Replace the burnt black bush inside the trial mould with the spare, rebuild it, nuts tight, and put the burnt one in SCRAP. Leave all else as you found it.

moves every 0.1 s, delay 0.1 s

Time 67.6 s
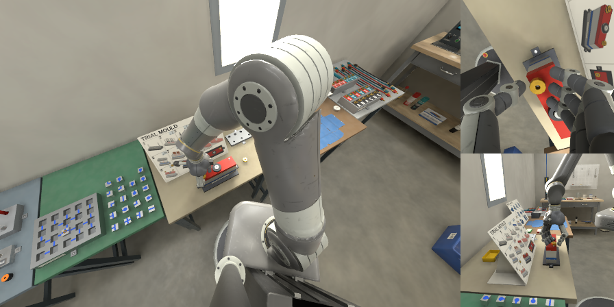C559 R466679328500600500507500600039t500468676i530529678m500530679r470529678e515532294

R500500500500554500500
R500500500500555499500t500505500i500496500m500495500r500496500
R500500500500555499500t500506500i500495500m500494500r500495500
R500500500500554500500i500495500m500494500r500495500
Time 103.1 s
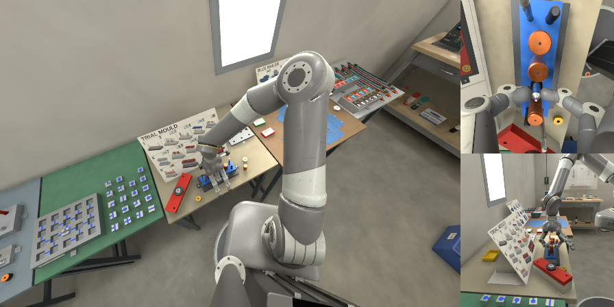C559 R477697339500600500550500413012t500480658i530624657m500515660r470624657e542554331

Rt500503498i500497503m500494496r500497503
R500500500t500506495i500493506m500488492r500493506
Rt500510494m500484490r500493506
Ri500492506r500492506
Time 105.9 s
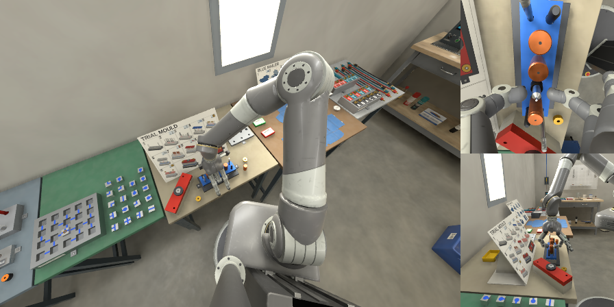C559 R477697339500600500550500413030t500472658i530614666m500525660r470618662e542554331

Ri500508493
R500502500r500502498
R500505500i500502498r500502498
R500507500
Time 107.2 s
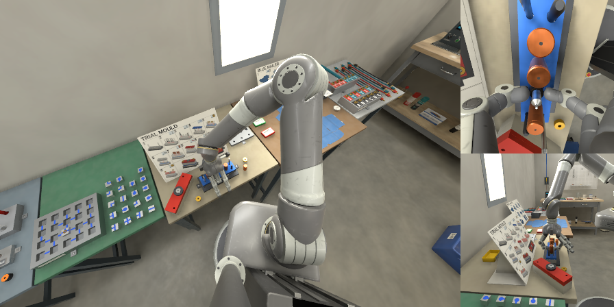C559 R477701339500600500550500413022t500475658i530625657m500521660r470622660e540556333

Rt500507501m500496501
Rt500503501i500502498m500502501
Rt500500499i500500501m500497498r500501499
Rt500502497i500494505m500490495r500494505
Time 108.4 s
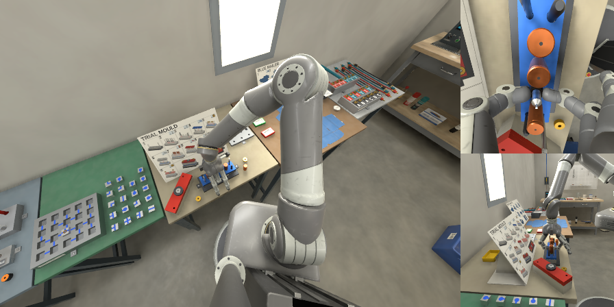C559 R477701339500600500550500413016t500478657i530607670m500517659r470607670e540556333

R501490500i500492505r500492505
R500485500i500492504r500493503
R500481499
R500479500
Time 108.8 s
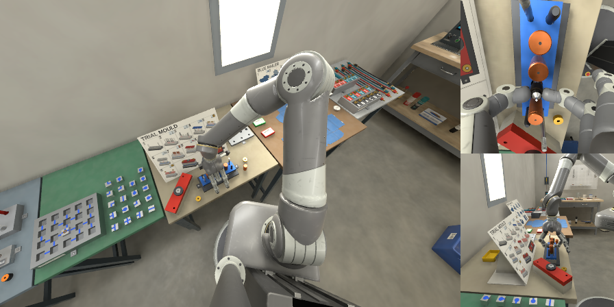C559 R477696339500600500550500413016t500478657i530598675m500517659r470598675e542553331

R500478500i500497501r500498501
R504476501
R511474503500502500500
R522476508500506500500
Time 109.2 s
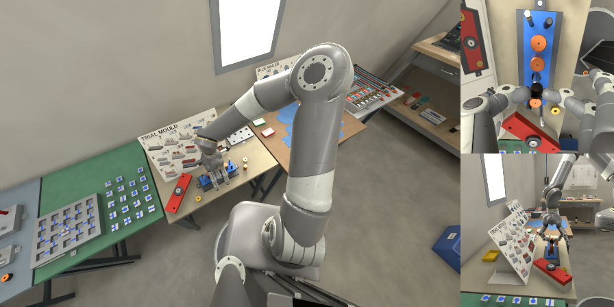C559 R479685339500600500549500413016t500478657i530594676m500517659r470595676e547547325

R537483513500510500500
R545490516500512500500
R548494517500512500500
R547501517499512500500
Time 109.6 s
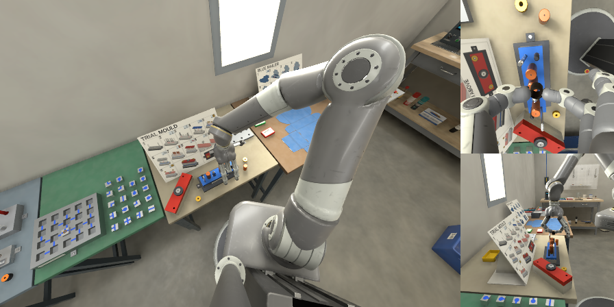C559 R495678345500600501535501406016t500478657i530594676m500517659r470595676e558541316

R545510516499512500500
R543518516500511499500
R541524515500510499500e517511507
R539527514501510500500e518514510
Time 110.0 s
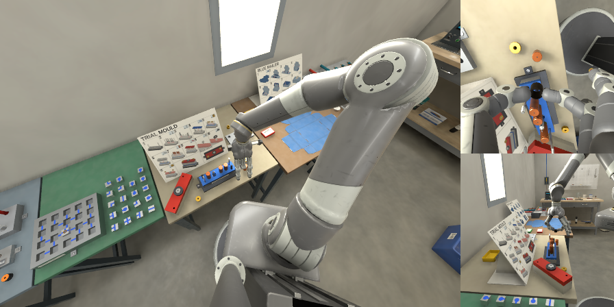C559 R515684353500600500518500402016t500478657i530594676m500517659r470595676e568541313

R540528514501511500500
R536531512500510499500
R528536509500507499500
R517535507498504499500
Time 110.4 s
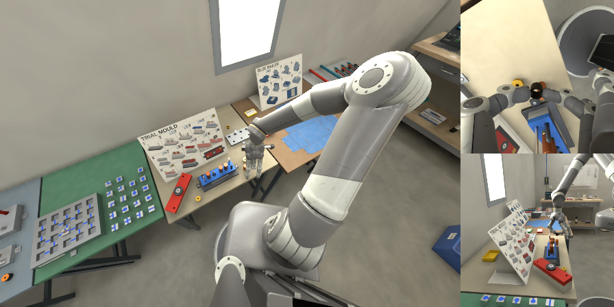C559 R532698358500600500503500400016t500478657i530594676m500517659r470595676e576548319

R507526504494502499500
R502518502493501500500
R500512501496500500500
R500508500
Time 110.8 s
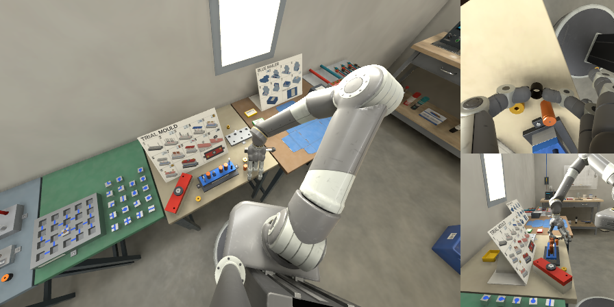C559 R535709360500600491500491400016t500478657i530594676m500517659r470595676e579559327

R499507499
R500505500t500504498m500493497
Rt500499500m500499500
Rt500498500m500501500
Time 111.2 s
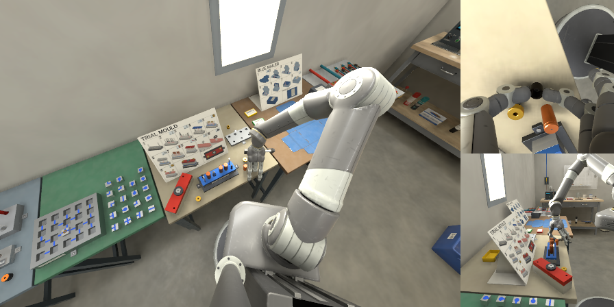C559 R535712360500600491500491400017t500478657i530594676m500518659r470595676e578562329

Rt500497500m500503500
Rt500497500m500504500
Rt500493500i500509496m500508500r500508496
Rt500495500i500517491r500517491
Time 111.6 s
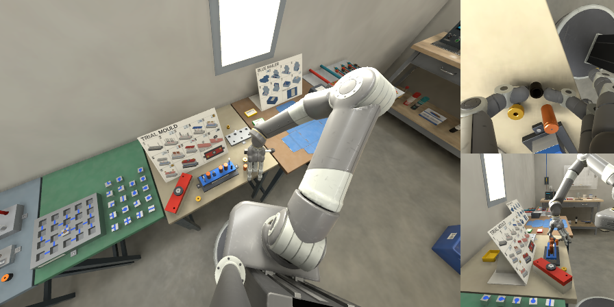C559 R535712360500600491500491400023t500475657i530594676m500521660r470595676e578562329

Ri500517491r500520488
Ri500516490r500516489
Ri500515489r500514490
Ri500512491r500510492
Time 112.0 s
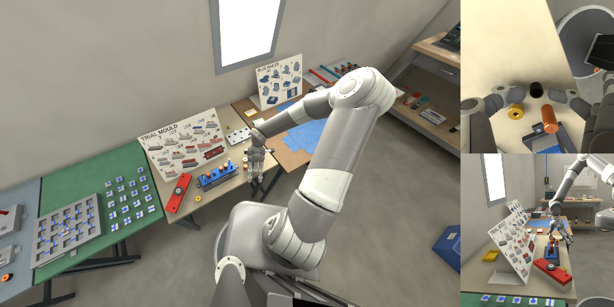C559 R535712360500600491500491400033t500470657i530614666m500527660r470615664e578562330

Ri500508493r500507494
hold
Ri500502498
Ri500504496r500501499
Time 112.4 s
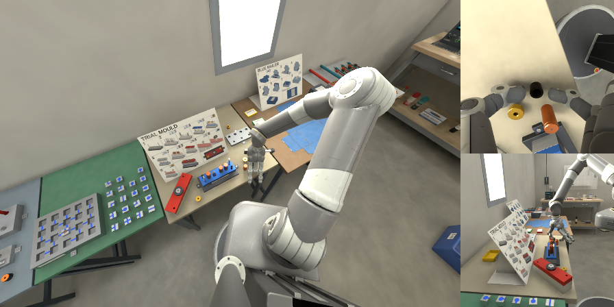C559 R535712360500600491500491400034t500470657i530621660m500527660r470624658e578562330

R500497500502500500500
R500491499506500500500
R499484500507501500500i500503497
R498477502505502500500
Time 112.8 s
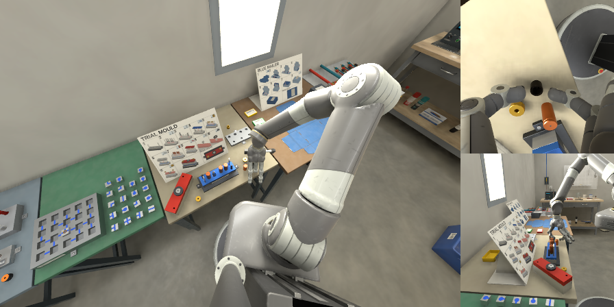C559 R535709360500600497500497400034t500470657i530621660m500527660r470624657e577559328

R494470511502506500500t500499500m500501500
R489464522500513500500i500503497
R485461529500517500500
R484461531500518500500m500501500
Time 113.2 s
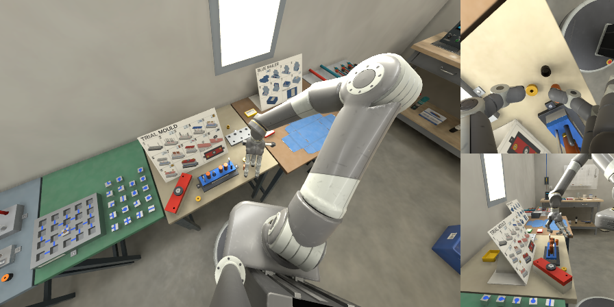C559 R531695367500600501485501401035t500469657i530620661m500528660r470624657e575550321

R484461531500518500500i500503497
R484461531499518500500
R484461531500518500500i500503497
R483461531500518500500i500503497
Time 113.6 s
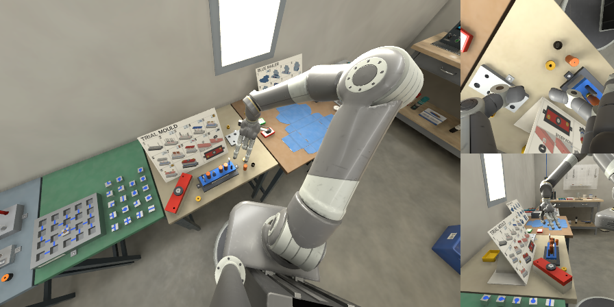C559 R524677381500600500458500409036t500469657i530619662m500529660r470624657e570546318

R483461531500518500500i500506494
R484461532500518500500e488501505
R484462532500518500500
R484462531500518500500
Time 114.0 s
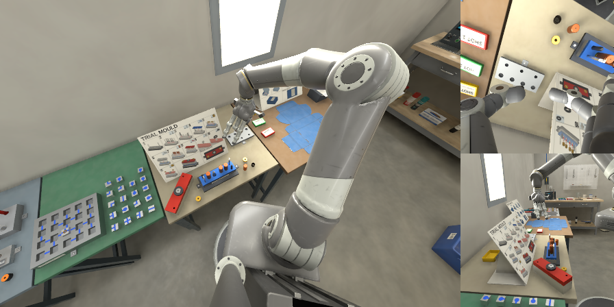C559 R517659395500600500434500425036t500469657i530619662m500529660r470624657e564545320

R484462531501518500500
R484462531501518500500
R483468534500520500500
R481479539500523500500
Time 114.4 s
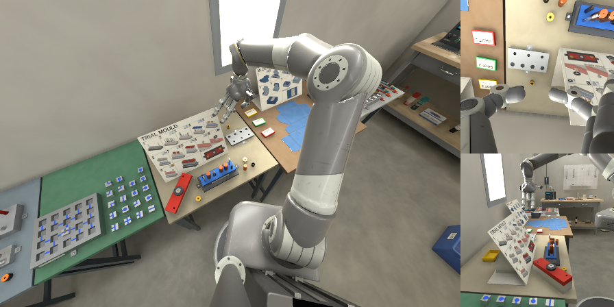C559 R509642409500600500415500447036t500469657i530619662m500529660r470624657e556547324

R479493542500524499500i500503497
R479505541500523499500
R482518535501520500500i500506495
R488534524501514500500
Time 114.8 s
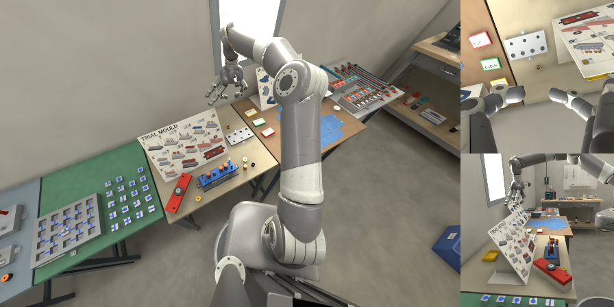C559 R500640426500600499402500480036t500469657i530617663m500529660r470624657e543560336

R494546514501508500500
R498552509501504500500
R498554506501503500500
R498555505501502500500e504523510
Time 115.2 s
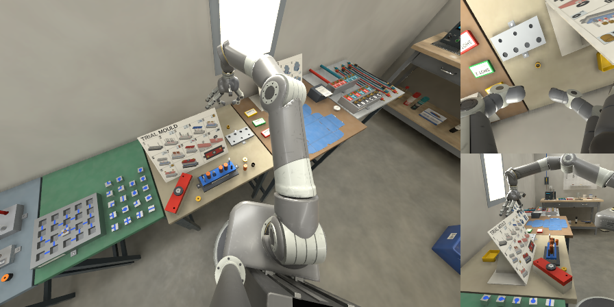C559 R497659432500600499400500493036t500469657i530624657m500529660r470624657e537573344

R498554504501502500500e504525511
R499554504501502500500
R498553505501502500500
R498552505501502500500
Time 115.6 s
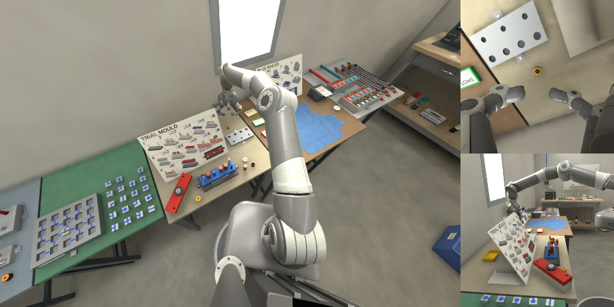C559 R496684435500600499400500497036t500469657i530625657m500529660r470624657e537585349

R498546504501502500500
R499533502
R500519501501501501500
R500508501
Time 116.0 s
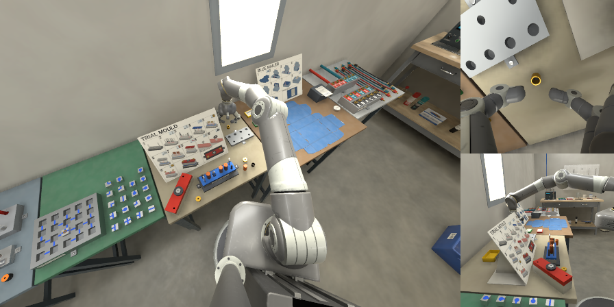C559 R495701436501600500400501500036t500469657i530625657m500529660r470624657e534598352

hold
hold
R501504499
R501509499
R501516500
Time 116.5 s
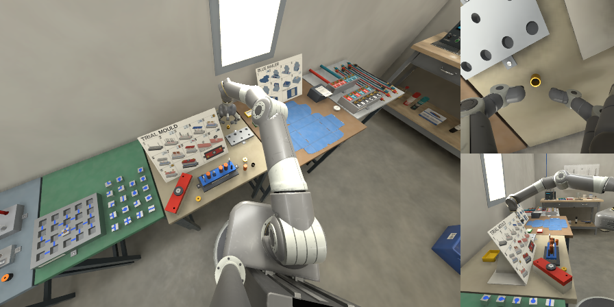C559 R495703436500600500400500500036t500469657i530625657m500529660r470624657e535599352

R500519500
R500517500
R500511500
R500506499
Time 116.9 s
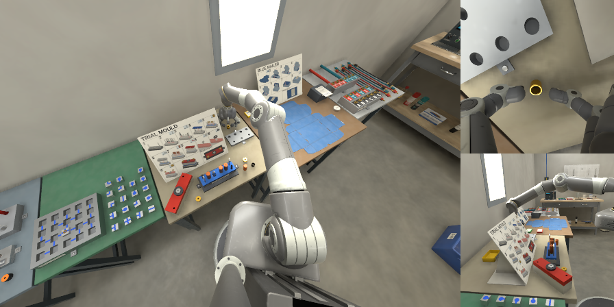C559 R495710436500600500400500500036t500469657i530625657m500529660r470624657e534604353

hold
hold
Rt500504500m500496500
Rt500512500m500488500
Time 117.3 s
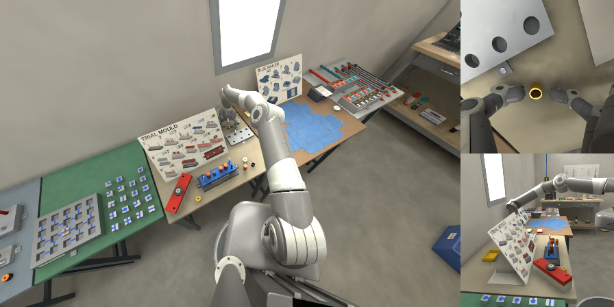C559 R495712436500600500400500500036t500469657i530625657m500529660r470624657e534605353

hold
Rt500510500m500490500
Rt500507500
Rt500497499i500499501m500496497r500499501
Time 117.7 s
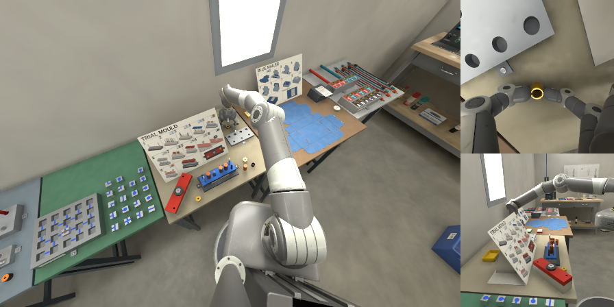C559 R495712436500600500400500500017t500479658i530625657m500519661r470624657e534604353

Rt500499497i500496504m500490494r500495504
Rt500502496i500491507m500486492r500493506
Ri500491507m500489494r500492506
Rt500509497i500492506m500489496r500492506
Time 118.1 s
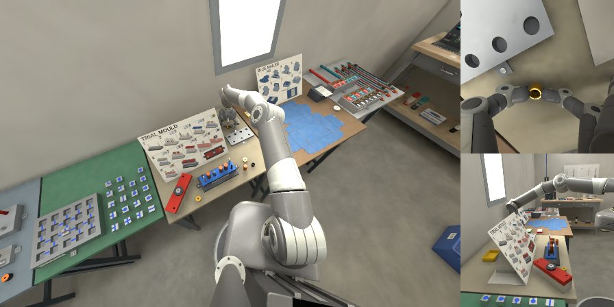C559 R495712436500600500400500500016t500476657i530618662m500516658r470619661e534604353

Ri500492506m500489496r500492506
Ri500492505r500492505
Ri500492505m500487494r500492505
Ri500492505r500492505
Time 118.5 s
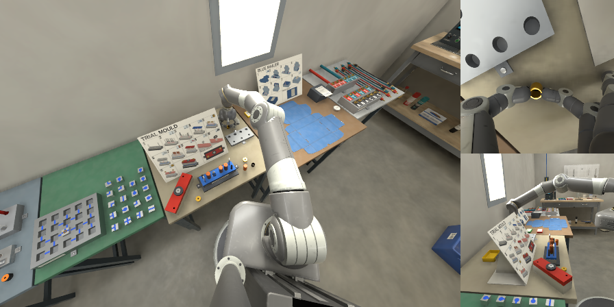C559 R495712436500600500400500500015t500478657i530609669m500516660r470610668e534604353

Ri500492505r500492504
R500501500i500492504r500492504
Rt500508496i500494503r500493504
hold
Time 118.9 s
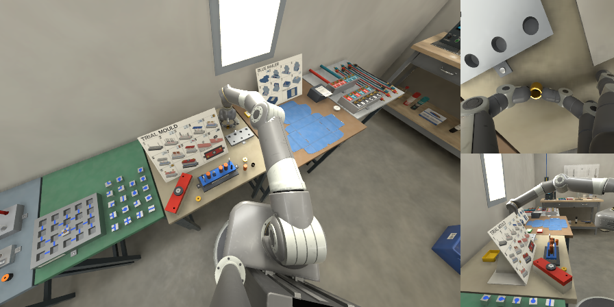C559 R495712436499600500400499500015t500478657i530603672m500516660r470602672e534604353

Ri500494503r500495503
Rr500493503
hold
R502498500
